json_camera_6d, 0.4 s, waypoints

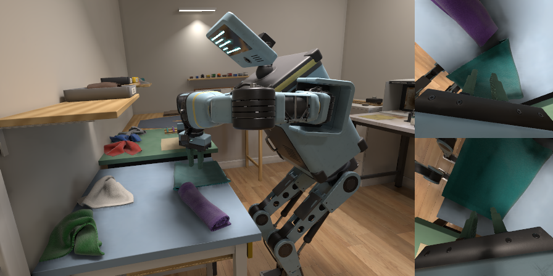R -73 50 1089, 9 99 7, -60 11 -79, 30. L -43 98 895, 2 93 37, -85 -18 49, 29. Base. Camera 1162, -5 -97 -25
{"right": {"position": [-0.073, 0.050, 1.089], "rotation": [0.797, -0.025, -0.603, -0.597, 0.111, -0.794], "gripper": 0.030}, "left": {"position": [-0.043, 0.098, 0.895], "rotation": [-0.525, 0.326, -0.786, -0.851, -0.178, 0.494], "gripper": 0.029}, "base": [0.000, 0.000, 0.000]}

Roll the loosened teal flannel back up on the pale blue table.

{"right": {"position": [-0.108, 0.052, 1.091], "rotation": [0.978, -0.059, -0.200, -0.194, 0.102, -0.976], "gripper": 0.030}, "left": {"position": [-0.074, 0.105, 0.879], "rotation": [-0.840, 0.225, -0.494, -0.542, -0.313, 0.779], "gripper": 0.029}, "base": [0.000, 0.000, 0.000]}
